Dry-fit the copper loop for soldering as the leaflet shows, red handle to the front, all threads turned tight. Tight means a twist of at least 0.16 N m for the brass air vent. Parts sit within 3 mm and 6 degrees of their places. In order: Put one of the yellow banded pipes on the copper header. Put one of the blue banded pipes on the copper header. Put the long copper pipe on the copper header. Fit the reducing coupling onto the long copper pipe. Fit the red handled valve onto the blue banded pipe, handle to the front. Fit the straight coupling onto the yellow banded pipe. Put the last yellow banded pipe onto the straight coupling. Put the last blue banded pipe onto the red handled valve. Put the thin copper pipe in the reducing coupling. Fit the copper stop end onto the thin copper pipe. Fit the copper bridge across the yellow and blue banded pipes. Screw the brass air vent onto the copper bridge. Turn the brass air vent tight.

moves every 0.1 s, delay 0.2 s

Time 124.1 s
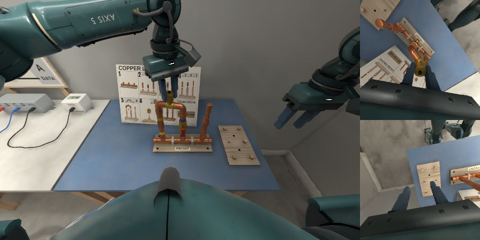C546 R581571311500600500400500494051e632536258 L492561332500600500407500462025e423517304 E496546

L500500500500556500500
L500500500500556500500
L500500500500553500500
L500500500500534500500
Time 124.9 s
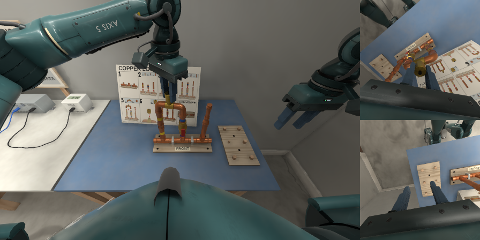C546 R581571311500600500400500494051e632536258 L492561332500600499432501573025e424521305 E496546

hold
hold
hold
L500500500500496500500
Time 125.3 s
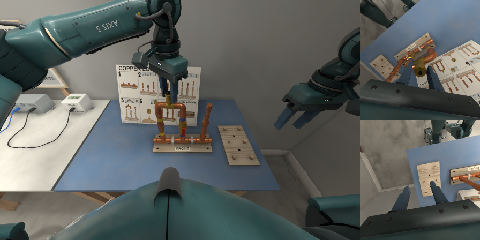C546 R581571311500600500400500494051e632536258 L492561332500600499432501573037e424521305 E496546

L500500500500478500500
L500500500500457500500
L500500500500446500500e499490497
L500500500500445500500
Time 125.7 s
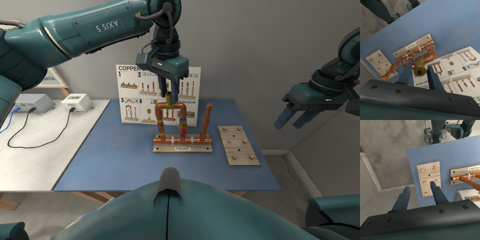C546 R581571311500600500400500494051e632536258 L492561332500600499408500540037e424520305 E496546

L500500500500444500500
L500500500500444500500
L500500500500444500500
L500500499500444500500
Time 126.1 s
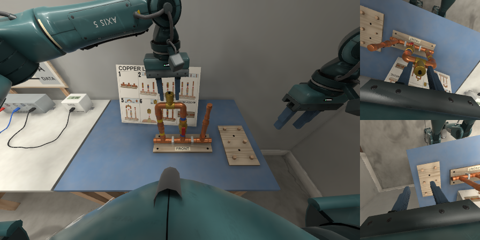C546 R581571311500600500400500494051e632536258 L492561332500600499404500472037e423517304 E496546

L500500500500444500500
L500500500500445500500e500489496
L500500500500445500500
L500500500500444500500
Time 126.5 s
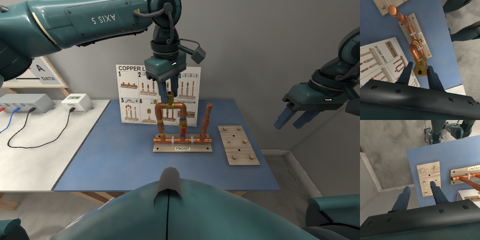C546 R581571311500600500400500494051e632536258 L492561332500600499454499411037e423513303 E496546

L500500500500444500500
L500500500500444500500
L501500500500443500500
L500500500500444500500e503486494
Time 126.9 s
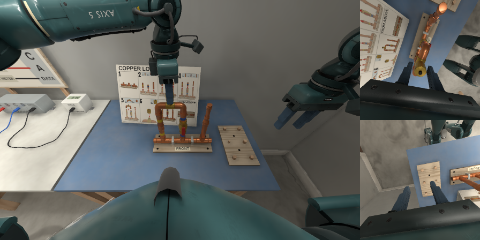C546 R581571311500600500400500494051e632536258 L492561332500600499532499405037e424509301 E496546

L500500500500445500500
L500499499500444500500
L500500499500444500500
L500500500500445500500
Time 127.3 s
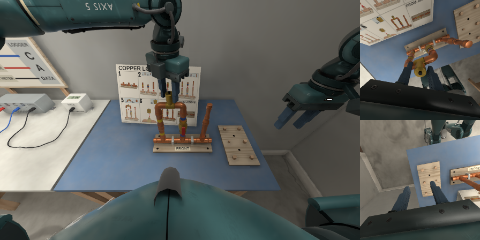C546 R581571311500600500400500494051e632536258 L492561332500600499591500458037e425504299 E496546

L500500500500444500500
L500500500500444500500
L500500500500444500500
L500500500500445500500e508484492
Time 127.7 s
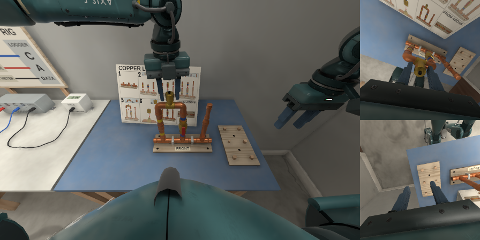C546 R581571311500600500400500494051e632536258 L492561332500600500593500537037e426499297 E496546

L500500500499445500500
L500500500499444500500
L500500500500444501500
L500500500500448501500
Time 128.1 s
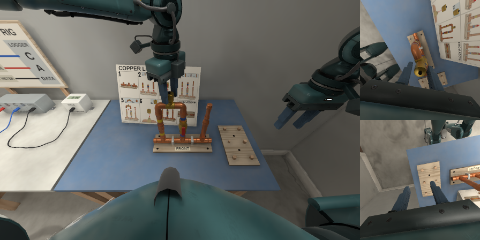C546 R581571311500600500400500494051e632536258 L492561332500600499538501592037e429493293 E496546

L500500500500467500500
L500500500500487500500
hold
L500500500500500500462
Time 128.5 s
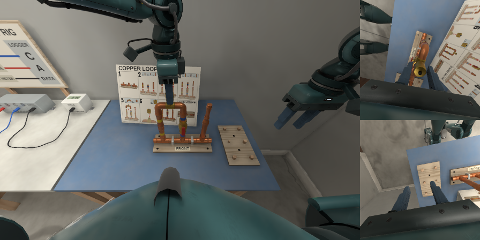C546 R581571311500600500400500494051e632536258 L492561332500600500489500599037e431490291 E496546

L500500500
hold
hold
hold
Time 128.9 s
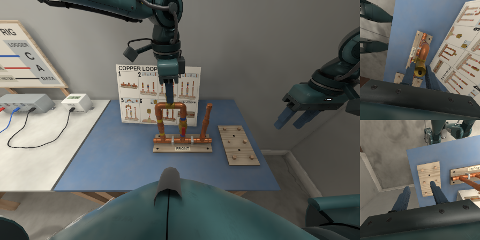C546 R581571311500600500400500494051e632536258 L492561332500600500489500599025e431490291 E496546

hold
L500500500500523500500
L500500500500545500500
L500500500500555500500
L500500500500556500500
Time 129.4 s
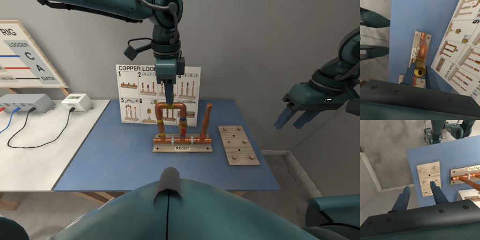C546 R581571311500600500400500494051e632536258 L492561332500600500520500598025e430492293 E496546

L500500500500556500500
L500501500500556500500e494513507
L500501501500556500500
L500500500500556500500
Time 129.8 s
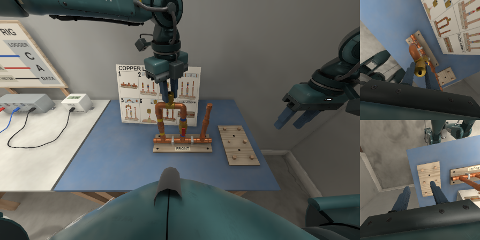C546 R581571311500600500400500494051e632536258 L492561332500600500590500545025e427498296 E496546

L500500500500556500500
L500501500500556500500e496510505
L499501500500556500500
L500501500500556500500
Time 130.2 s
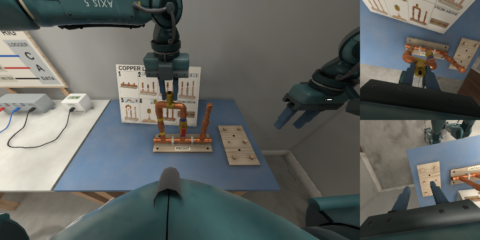C546 R581571311500600500400500494051e632536258 L492561332500600500594500466025e425504299 E496546

L500501500499556500500
L500501500499556500500
L500501500500556500500
L500501500500556500500e500508503
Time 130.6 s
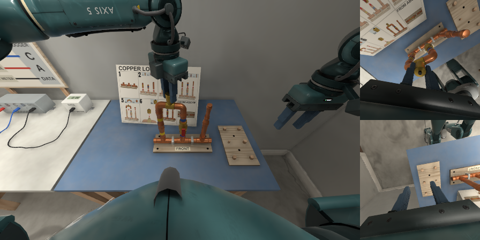C546 R581571311500600500400500494051e632536258 L492561332500600499550499413025e424509301 E496546

L500500500500557501500
L500500500500556501500
L500501500500556500500
L499501500500556500500
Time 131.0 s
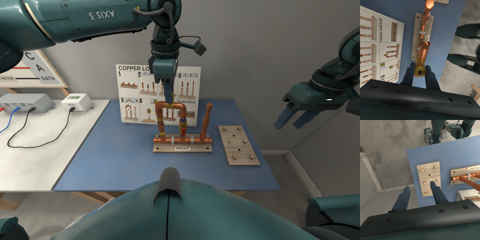C546 R581571311500600500400500494051e632536258 L492561332500600500471500404025e423512302 E496546

L499501500500556501500
L500501500500556501500e501506502
L500501500500555501500
L500500500500556501500
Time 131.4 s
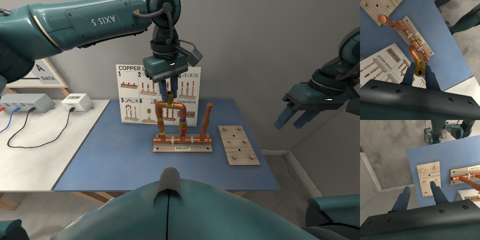C546 R581571311500600500400500494051e632536258 L492561332500600500411500454025e423516304 E496546

L500500500500556500500
L500501500500556500500
L500500500500556500500e501505502
L500500500500552500500
